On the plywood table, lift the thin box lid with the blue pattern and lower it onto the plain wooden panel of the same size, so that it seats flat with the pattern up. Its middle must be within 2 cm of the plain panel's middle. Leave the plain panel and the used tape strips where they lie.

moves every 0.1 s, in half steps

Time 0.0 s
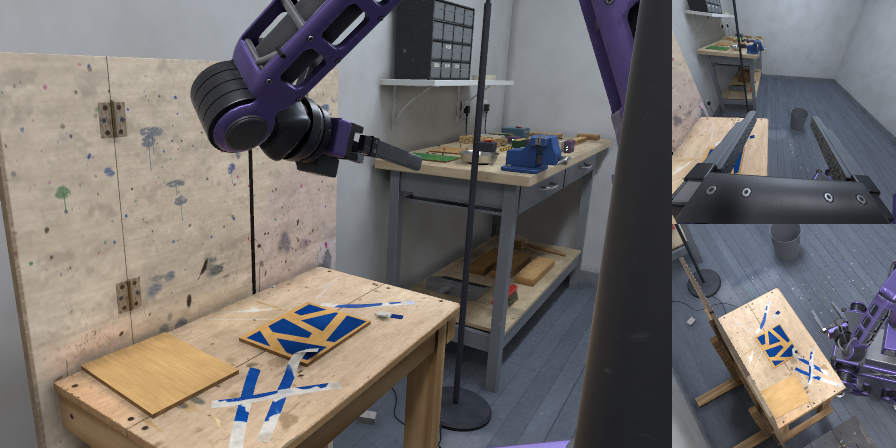C515 R522529423565529570574499432080e547456359

hold
R493514507496494501500
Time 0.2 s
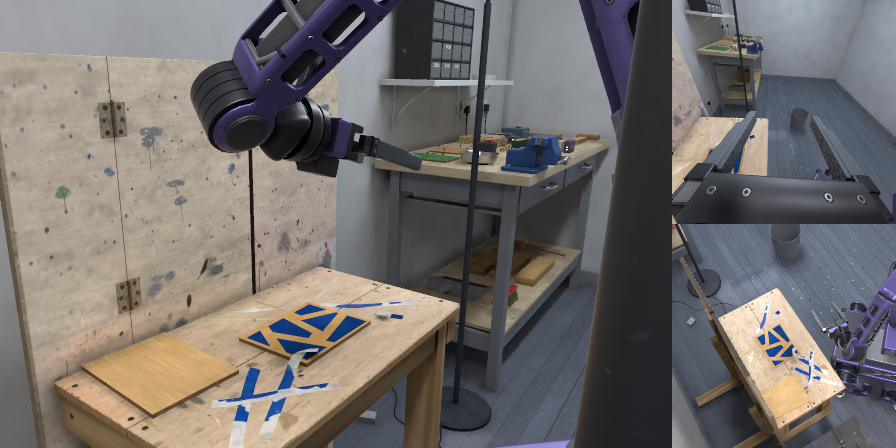C515 R522529423565529570574499433080e547456359

R480534521492484499500
R472552532488476498500
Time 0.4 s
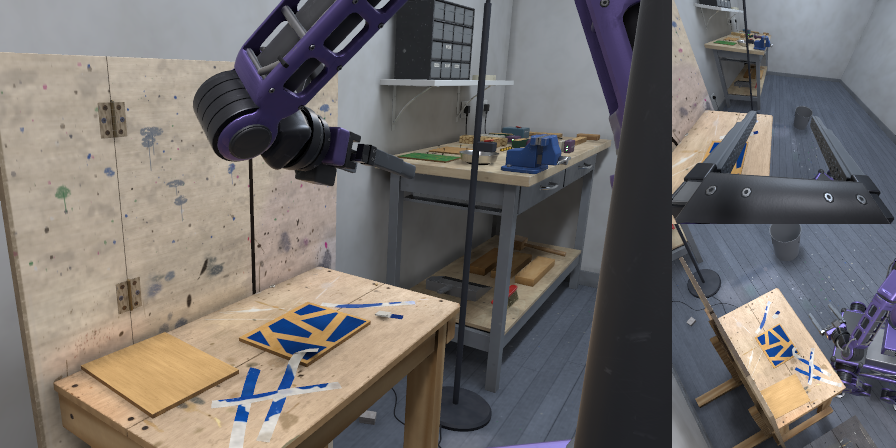C515 R520532425561531573577497436080e547456361

R466564535483470496500
R464568535483468496500
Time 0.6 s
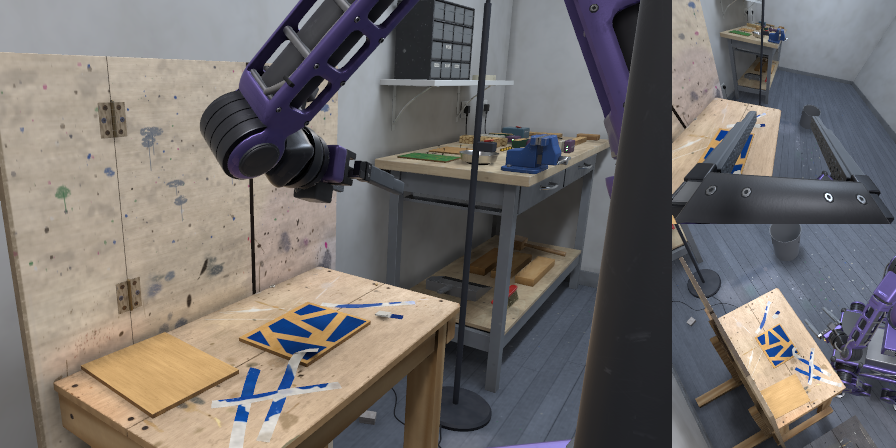C515 R516541430552536578585491448080e546458363

R462566535484468498500
R464566535482468498500
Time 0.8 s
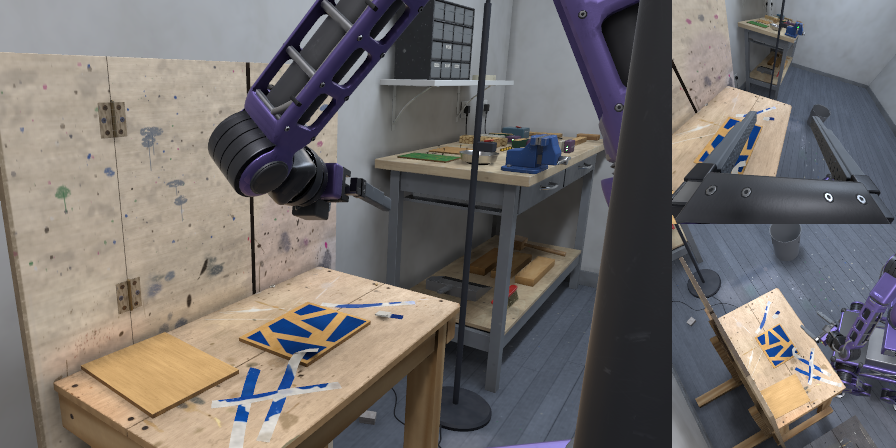C515 R513546433545539580589488456080e544459366

R466562533482466498500
R468562530482466498500
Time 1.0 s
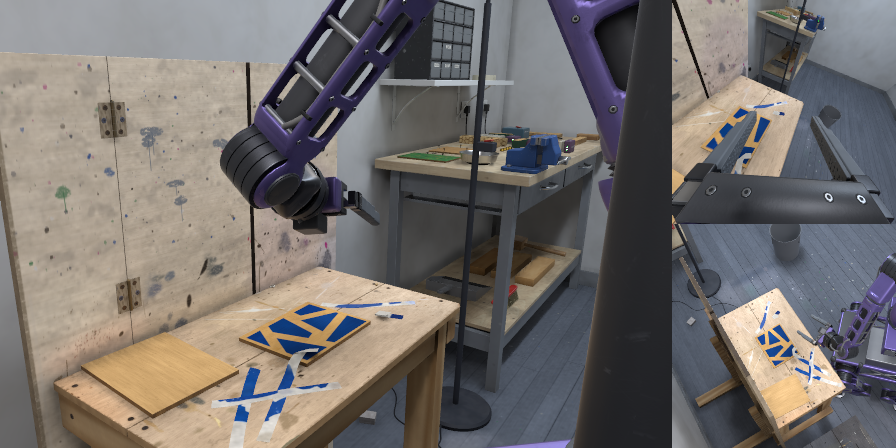C515 R508555437533546583594484471080e544460368

R469560528482468498500
R469558528483468496500
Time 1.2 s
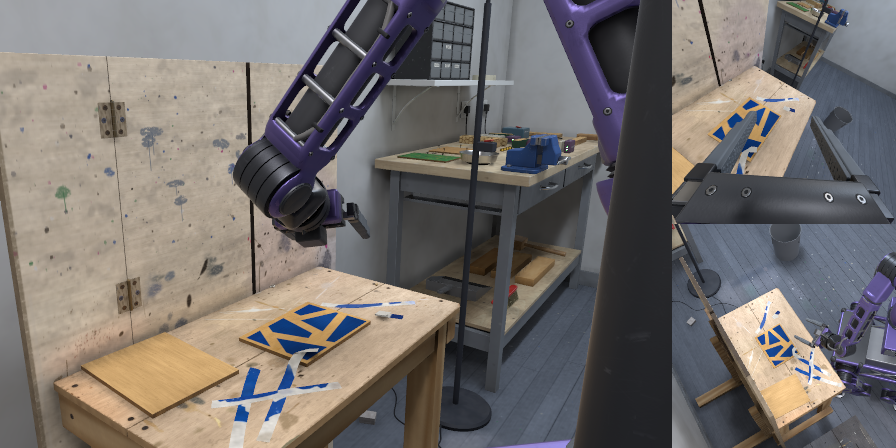C515 R505562440524551583597481484080e544461371

R471556526483466496500
R471556524482466498500
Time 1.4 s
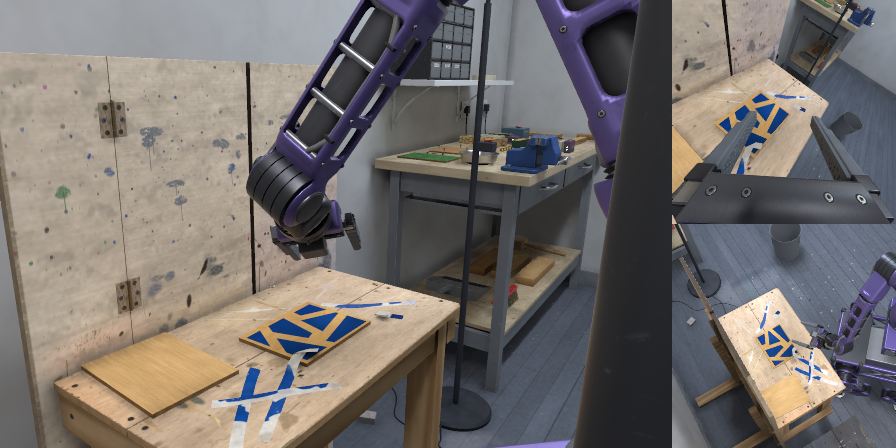C515 R502568443514556582598479497080e544462374

R472554522482468498500
R474550519482468498500
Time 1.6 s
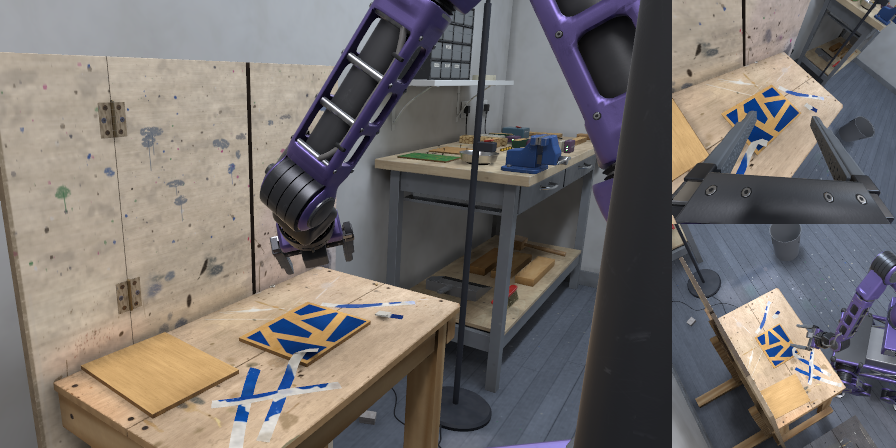C515 R499572445507560579598479507080e545463376

R476550519482468498500
R478548519484468498500
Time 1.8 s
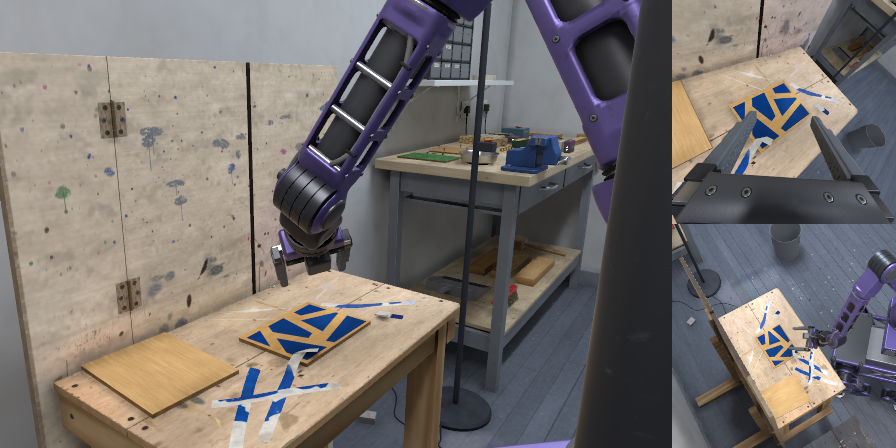C515 R497578446499566575596479520080e546464379

R478548515483468496500
R479546513481466496500e518516534
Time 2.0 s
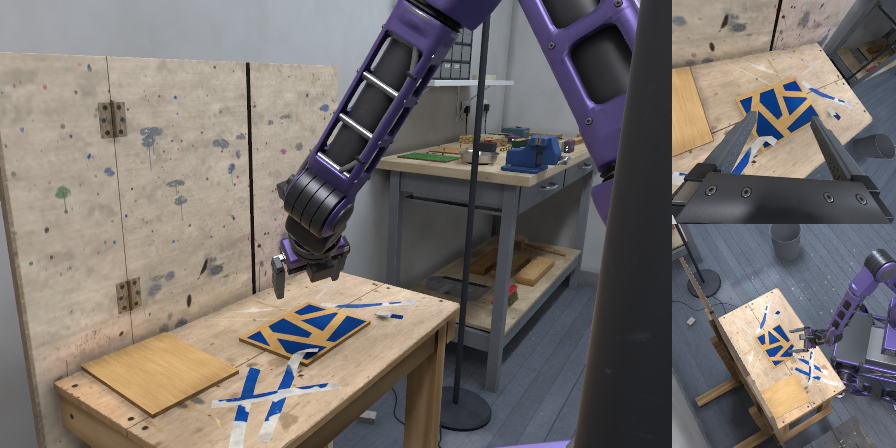C515 R494584448489572569591480536080e547466383

R479542513482466498500
R483540510484468498500
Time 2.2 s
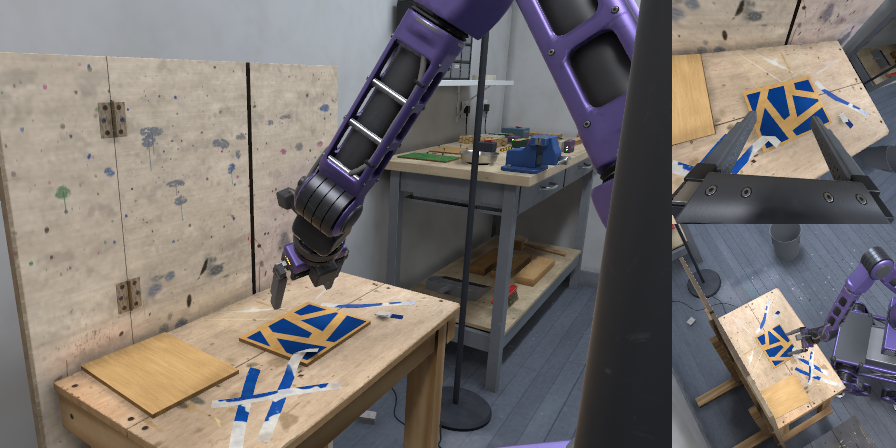C515 R492589450481576562586482548080e549468386

R485540506484468498500
R485538508482468498500
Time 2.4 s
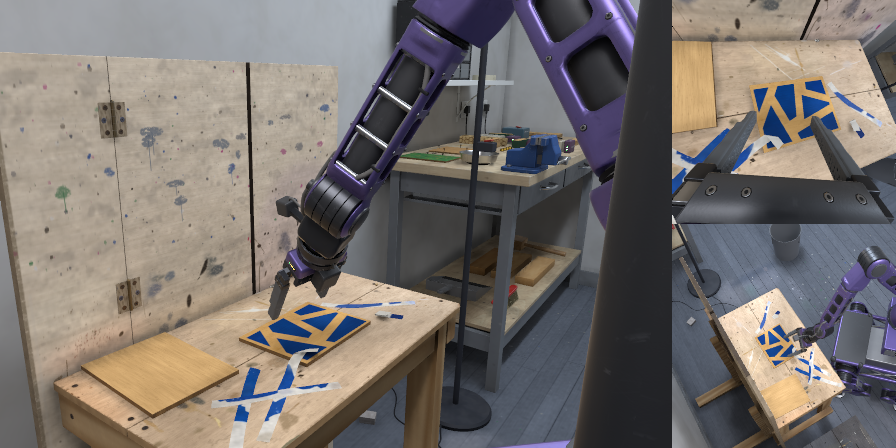C515 R490593450475580554579485559080e550470389

R487536506481468496500
R488536503481468496500
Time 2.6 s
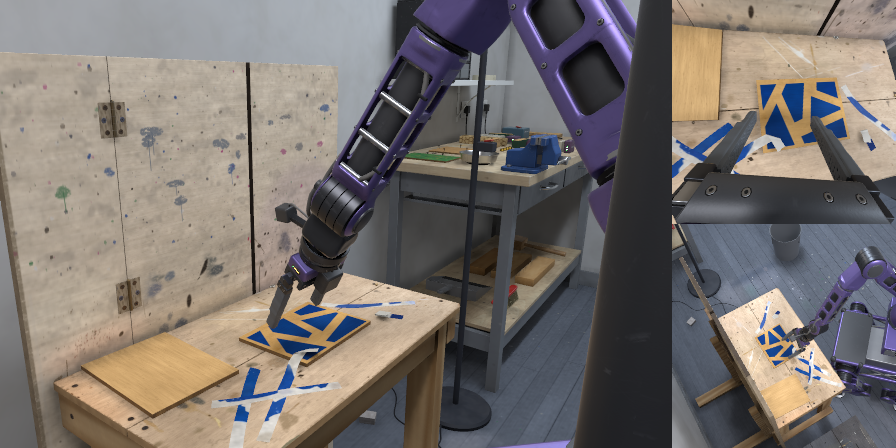C515 R489597451470584545571488569080e550471392

R488534502482468498500
R488530503486472498500
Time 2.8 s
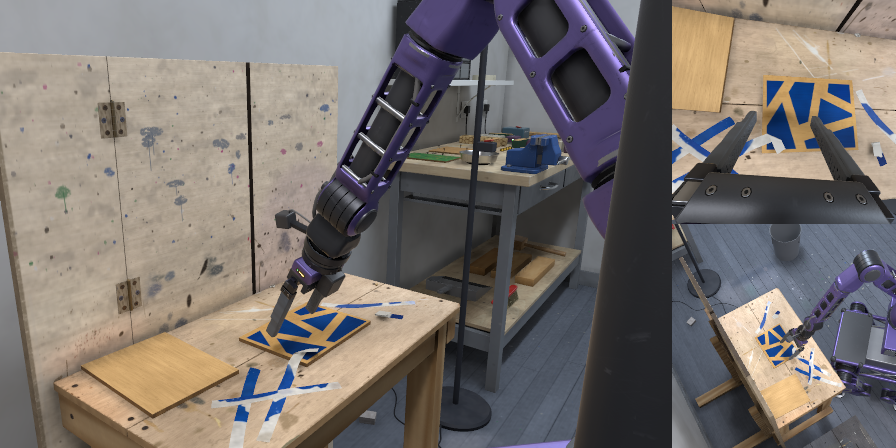C515 R488601451466587536563493577080e547473392

R490528503490480499500
R494520501494490499500
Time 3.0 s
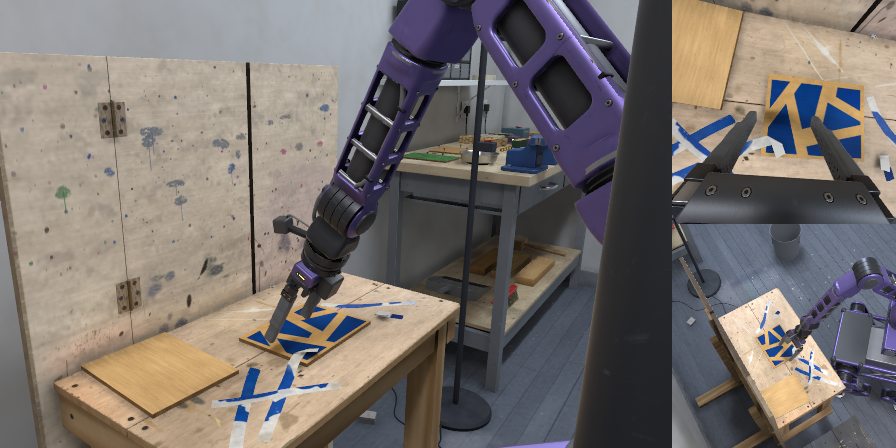C515 R487604451464588531558495581080e541474391

hold
R496500499
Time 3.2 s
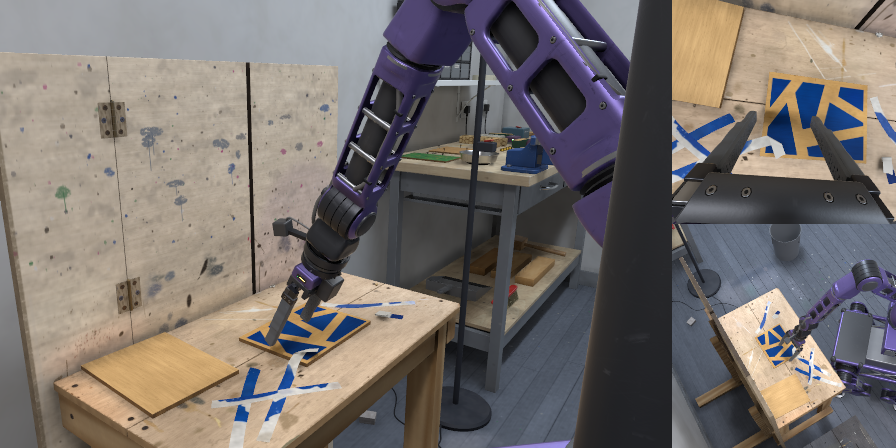C515 R487604451464588530557495582080e539475391

hold
hold
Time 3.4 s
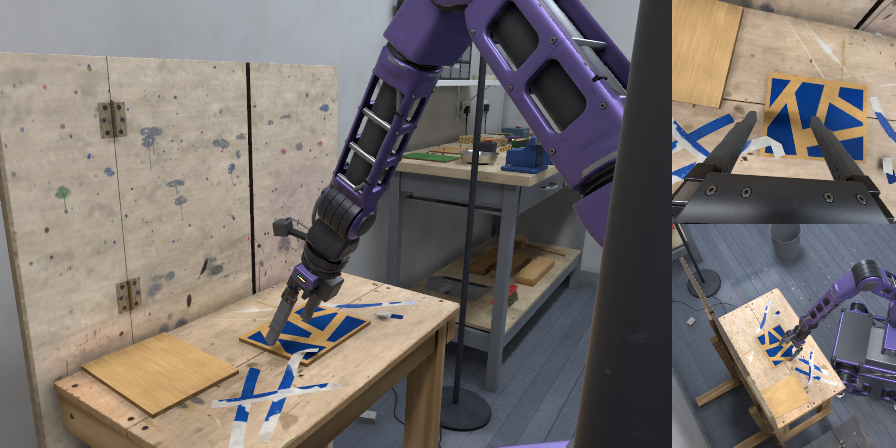C515 R487604451464588530557495582080e539475391

R500504500
R500508500
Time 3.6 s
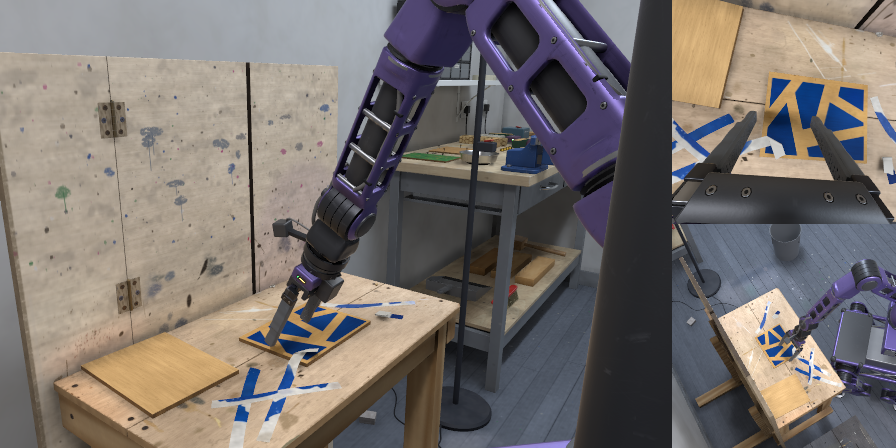C515 R487605451464588530557495582080e539475392

R498510500
R498510500
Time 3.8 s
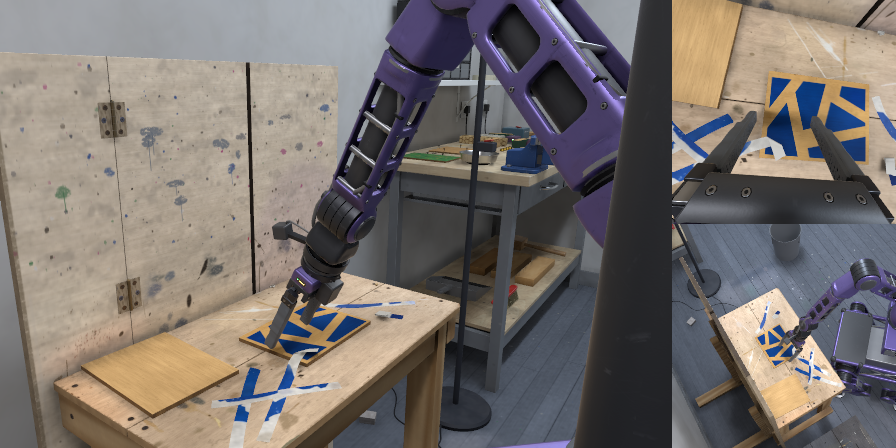C515 R486606451464588530557495582080e540476393

R496512501
R498512502
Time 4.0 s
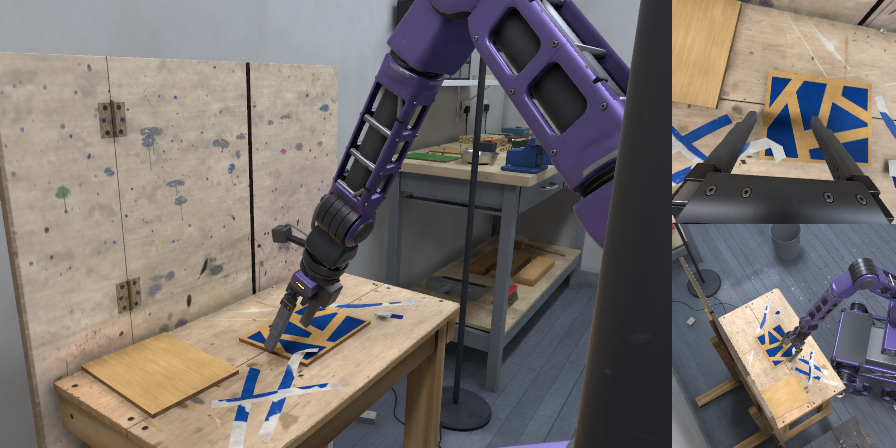C515 R486607452464588530558495582080e541477394

R498512500
R500512500
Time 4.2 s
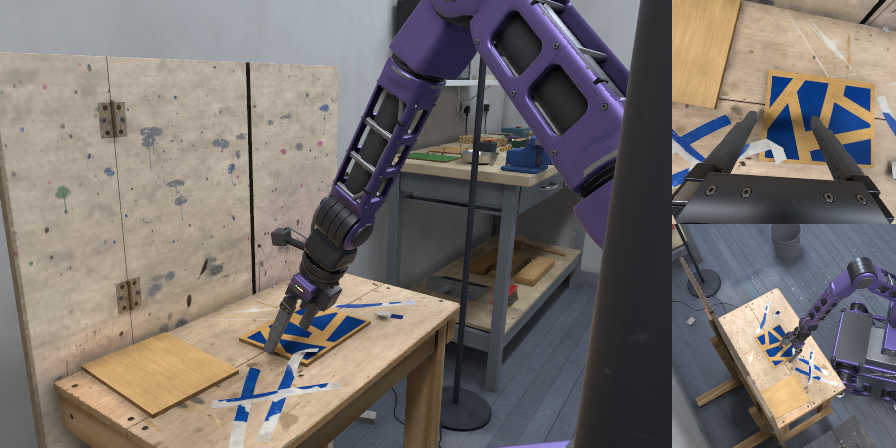C515 R486608452464588530557495582080e542478396

R500510500
R500508500
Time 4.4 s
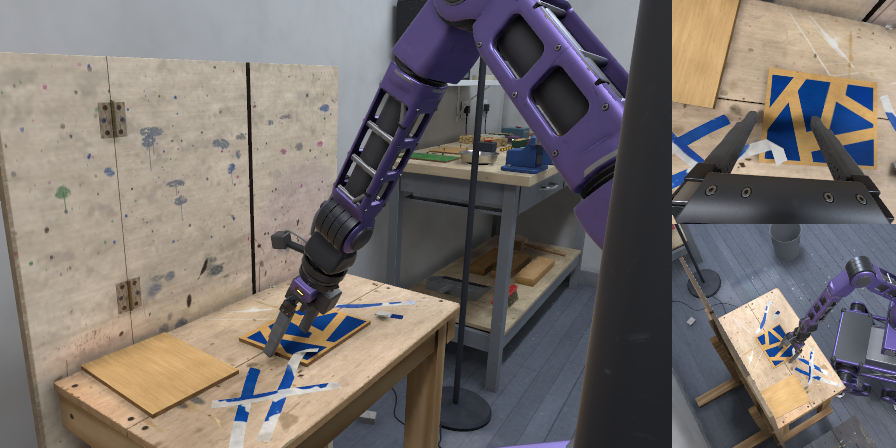C515 R486609452464588530557495582080e543479398

R500508500
R500510500
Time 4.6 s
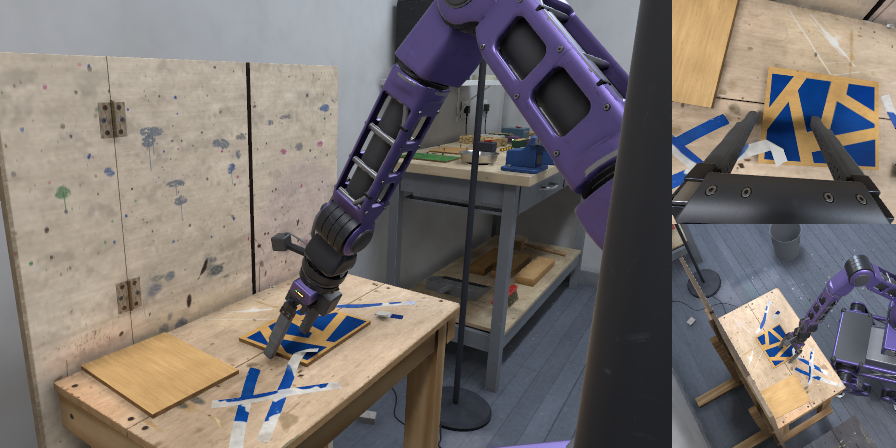C515 R486610452464588530557495582080e544480399

R500510500
R500500500
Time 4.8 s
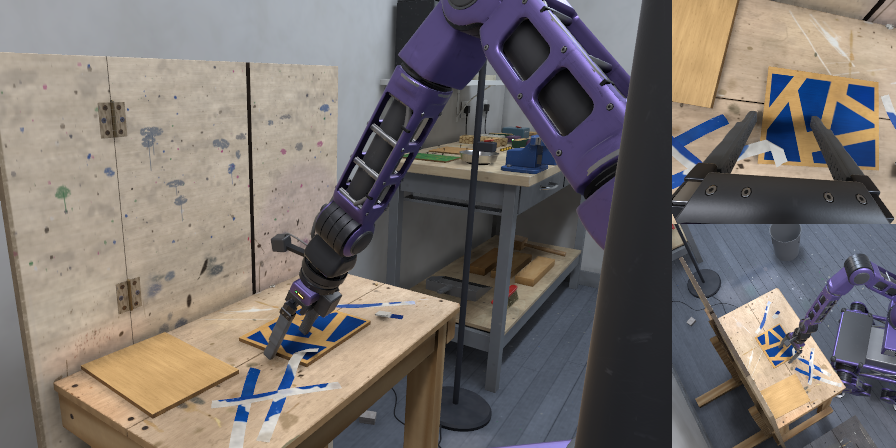C515 R486610452464588531557495582080e546480400

hold
hold
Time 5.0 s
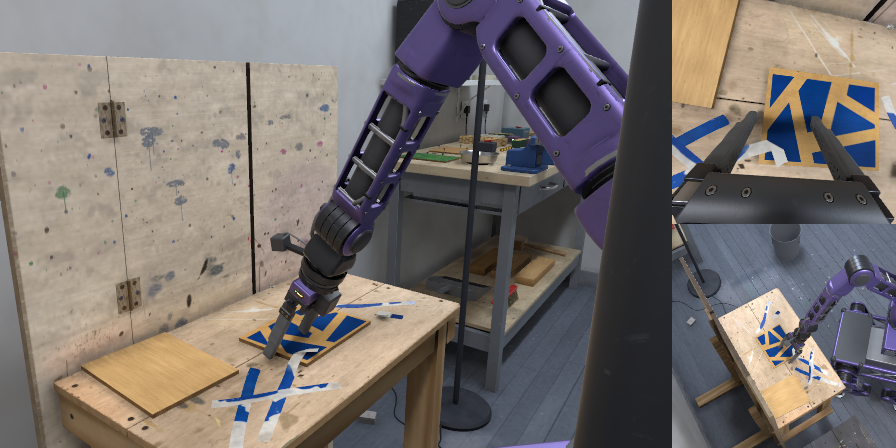C515 R486610452464588531557495582080e545480399

hold
hold
hold
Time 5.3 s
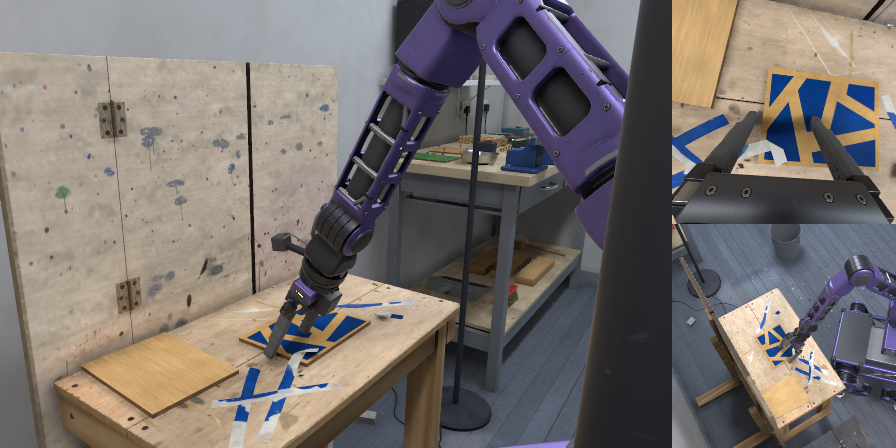C515 R486610452464588530557495582080e545480399

R505500507
R510502517
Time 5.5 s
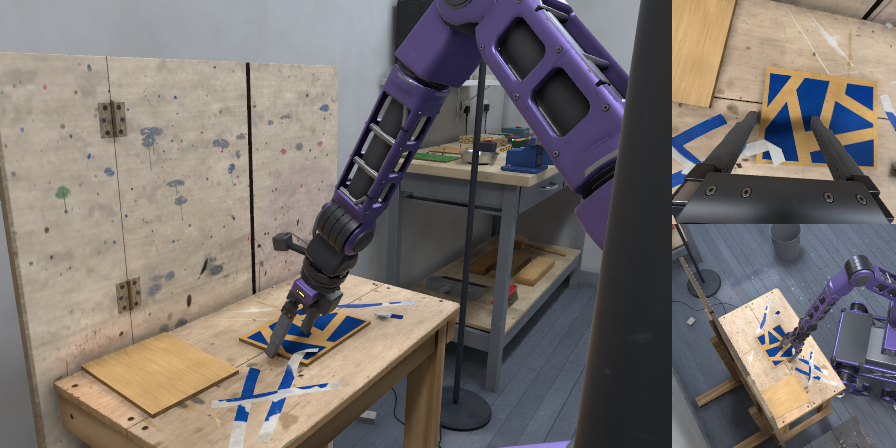C515 R487610453464588530557495582080e544480399

R515502524
R520502530
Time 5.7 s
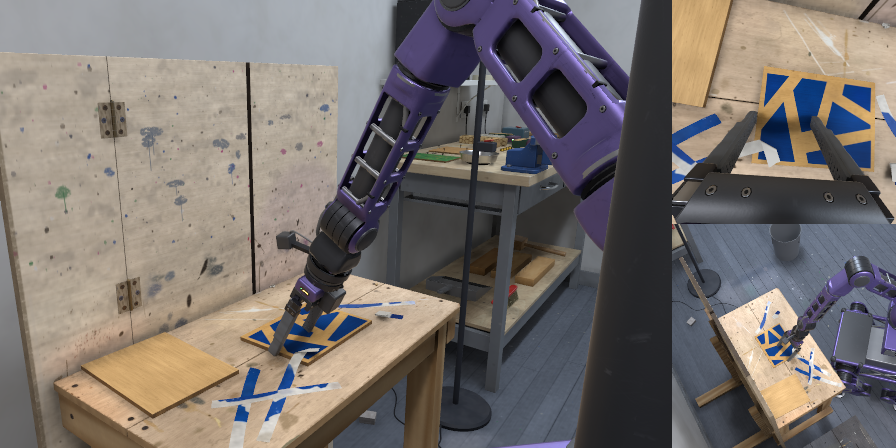C515 R487610454464588530557495582080e543480399

R522502533
R520502528
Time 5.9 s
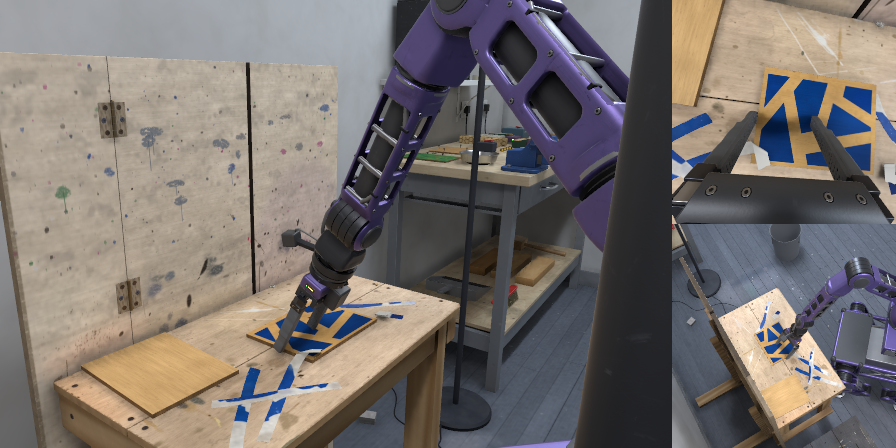C515 R489610457464588530557496582080e542480399

R517502522502500500500
R512502515
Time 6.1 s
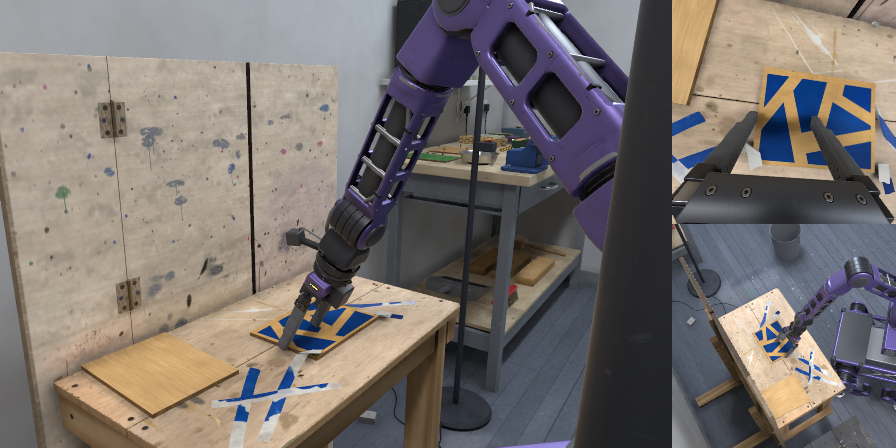C515 R491610459464588530557495582080e543481399

hold
hold
hold
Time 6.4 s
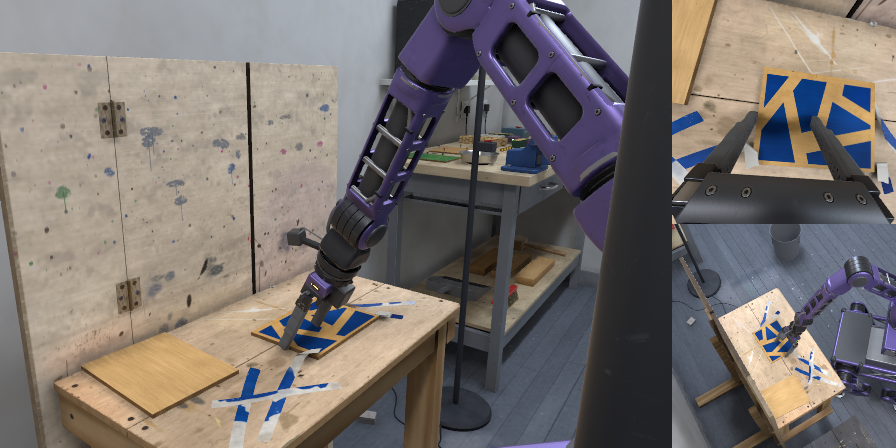C515 R491610459464588530557495582080e544481400

R503502506
R505502509
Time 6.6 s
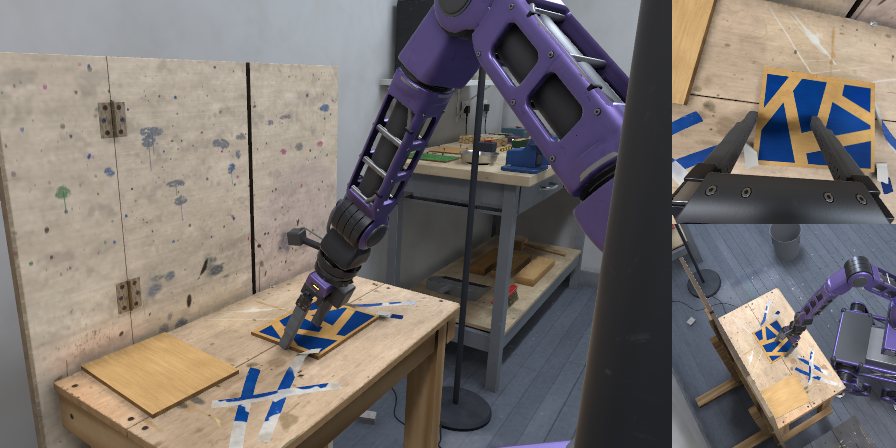C515 R491610459464588530557495582080e544481400

hold
hold
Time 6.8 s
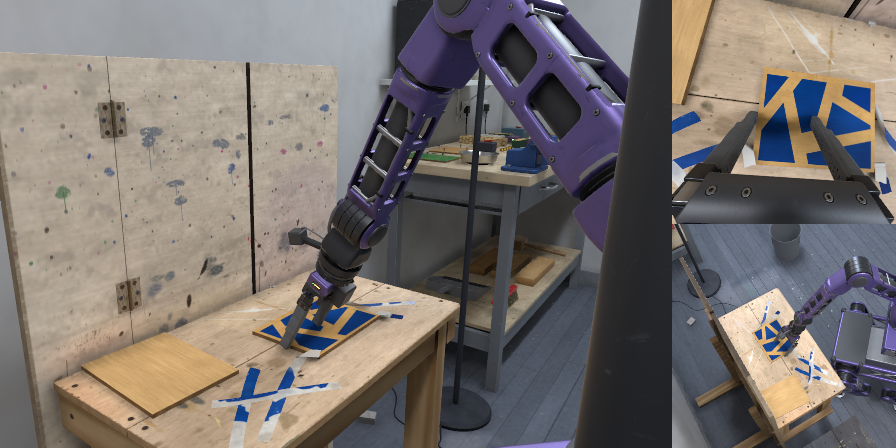C515 R491610460464588530557495582080e543481400

hold
R490480499
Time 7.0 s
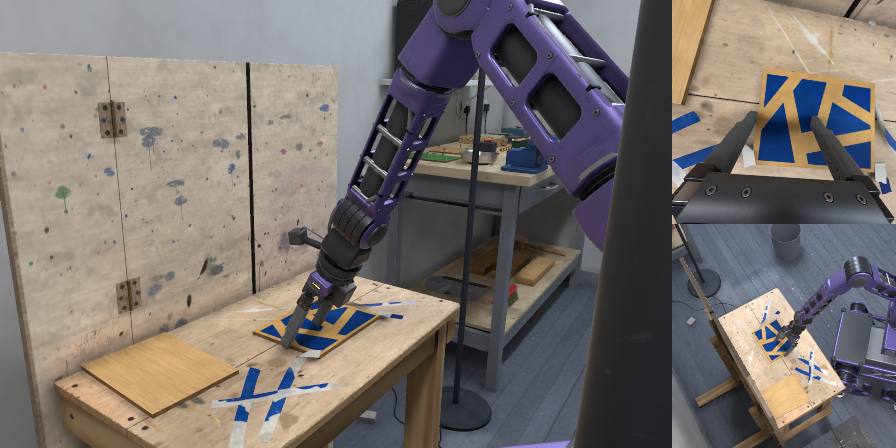C515 R492610460464588530557495582080e543481400

R478458503498500500500
R463450525498500502500
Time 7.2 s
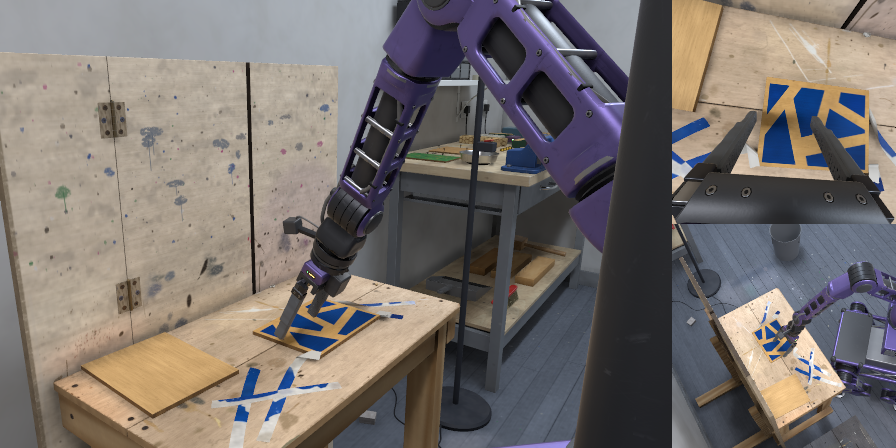C515 R489606460464588530557496582080e538479395

R459460556496502502500
R457480576
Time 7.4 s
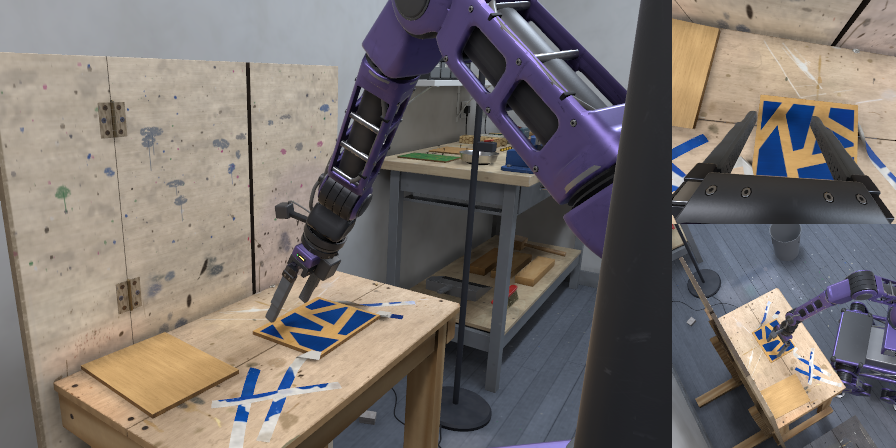C515 R485602466463588529558497582080e531480392

R456500580498500502500
R461524577498500502500
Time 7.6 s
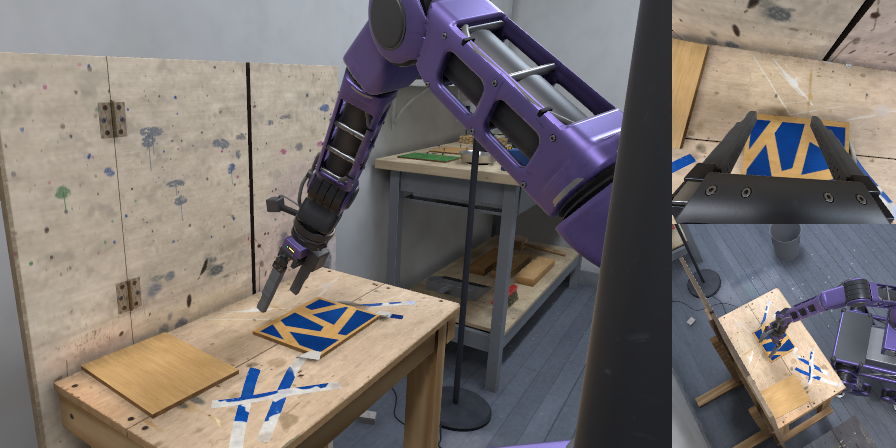C515 R480602477462588528558499582080e526486394

R468540567498500502500
R481546543498500502500
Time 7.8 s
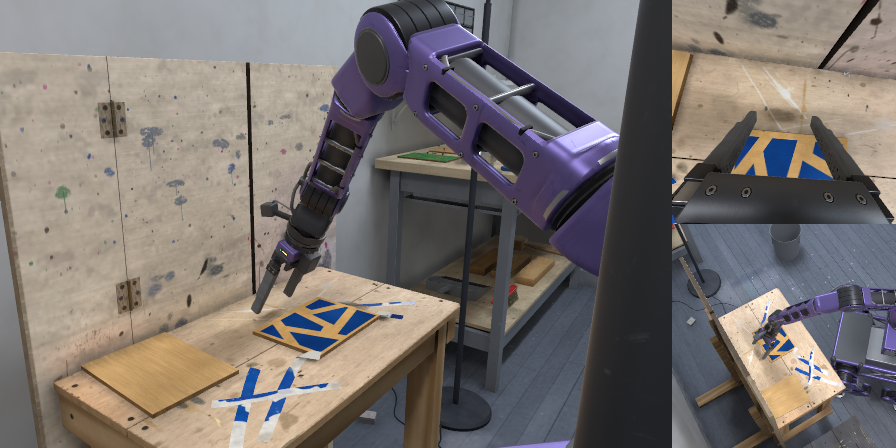C515 R477606482462589527557499582080e523494398

R496542519
R502524504
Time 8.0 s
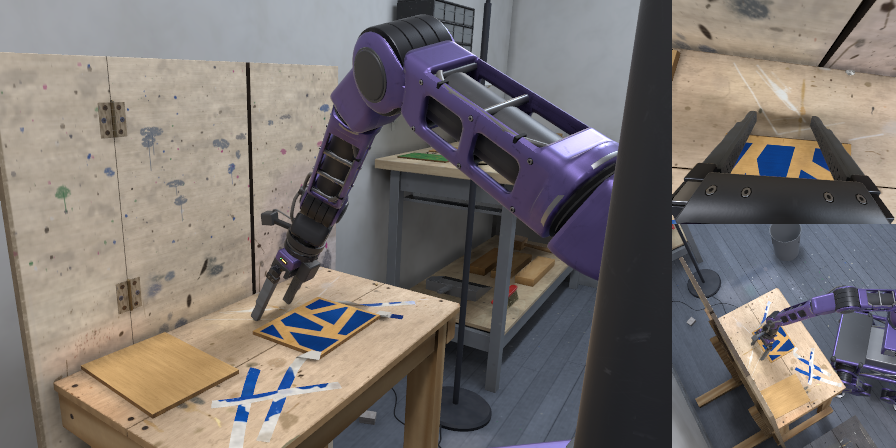C515 R476611484462589526557501582080e522499401

R506508497
R515500490
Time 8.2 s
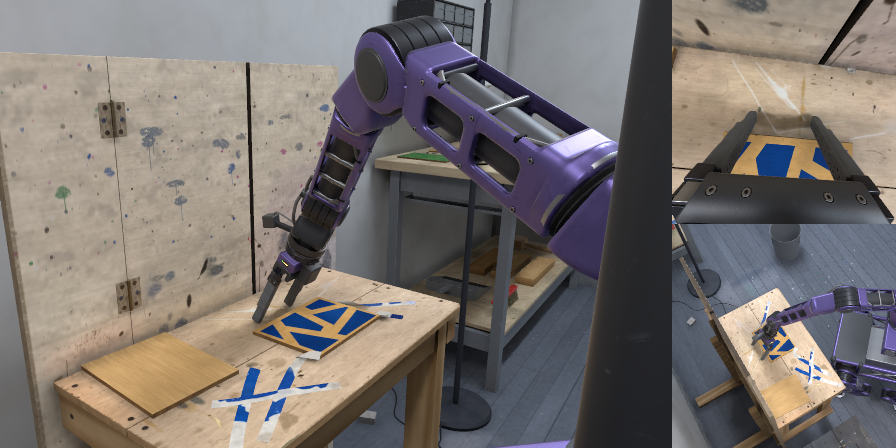C515 R477611484462588527558500582080e523499402

R526500481
R541500473
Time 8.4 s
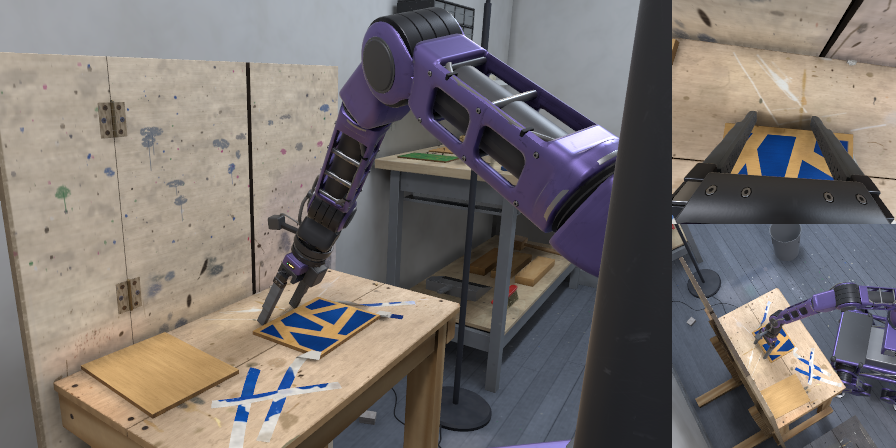C515 R480611482461588527558500582080e525497402

R550500465
R559502460500502498500
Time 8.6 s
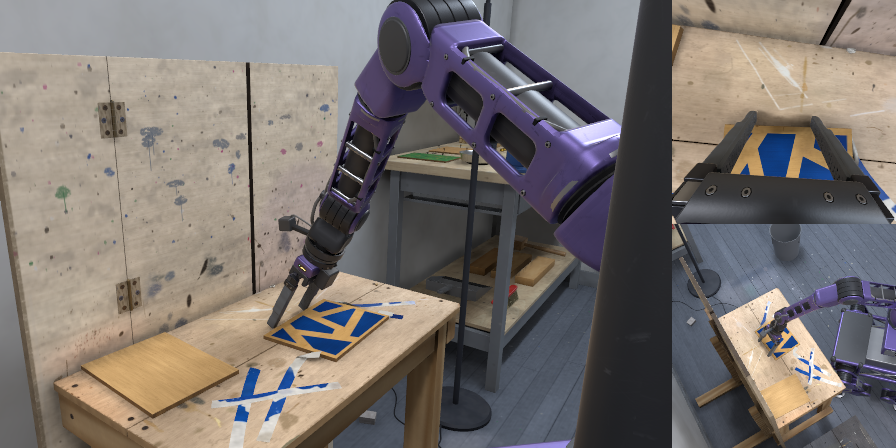C515 R486611478461588527557500582080e529492401

R563504458
R565504456
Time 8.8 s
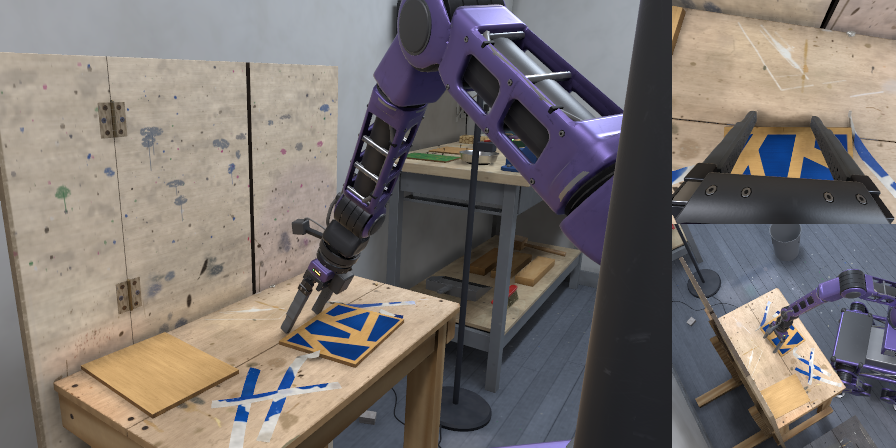C515 R493611473462588528558499582080e534488401

R565504456e565466506
R559502458e565472506
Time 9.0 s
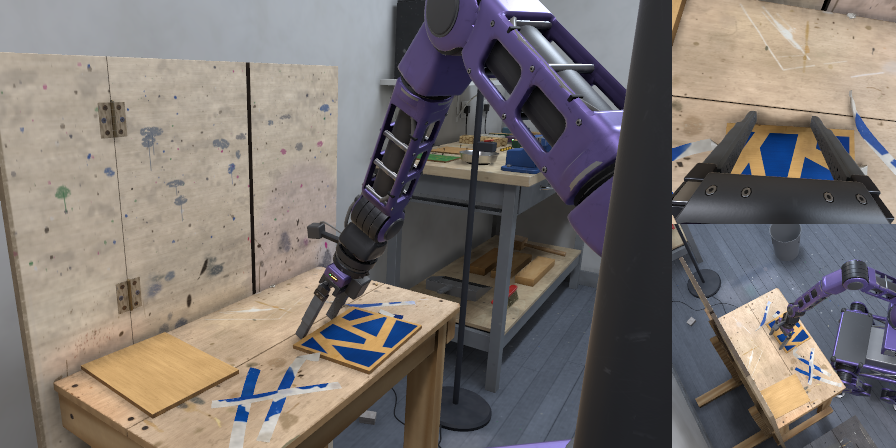C515 R497611469462588528558499582080e541484402

R554502463
R541502471
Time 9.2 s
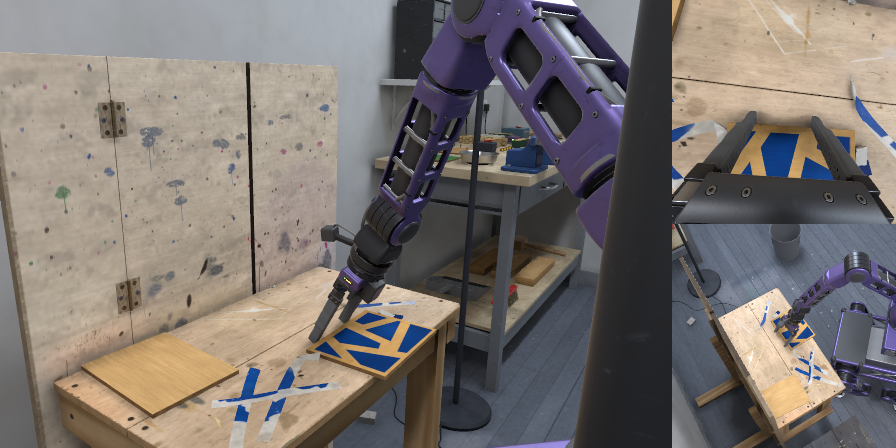C515 R504611464462588528558499582080e548482402

R529500478498502500500
R515482488495508507500
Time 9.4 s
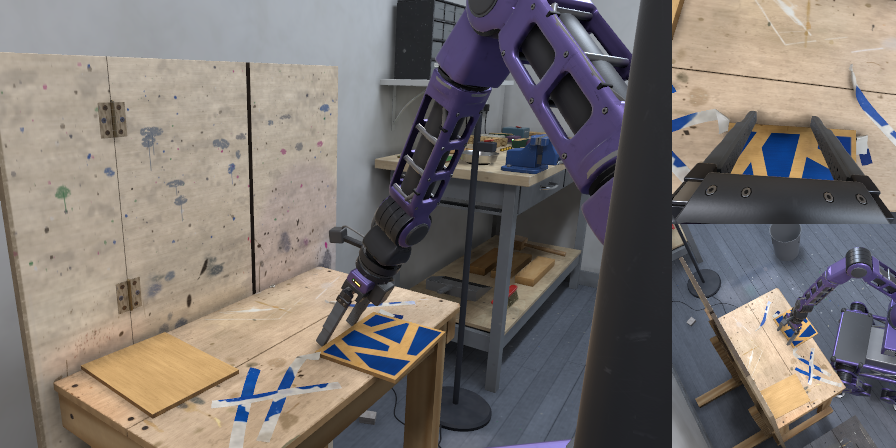C515 R507611462461588527559500581080e552480402

R504462498494514513500
R502452500492520519500
